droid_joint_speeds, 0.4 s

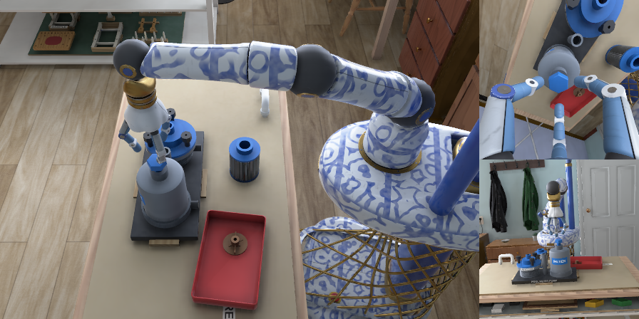R joints -42 52 -48 54 37 85 172, 612 214 1080, 0 1 -100, -98 -22 0, 56, tips 0 -36 147, 31 17 146, -31 18 147. Torso joints 582. Base. Camera 268 817 1874, 14 -60 -78, -97 -23 0

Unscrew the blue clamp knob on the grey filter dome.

[-0.17, 0.12, -0.42, 0.03, 0.34, 0.10, 0.03, 0.61, 0.000, 0.000, 0.000, 0.000, 0.000, 0.000, 0.000, 0.000, 0.000, -0.003, 0.000, 0.000, 0.000]
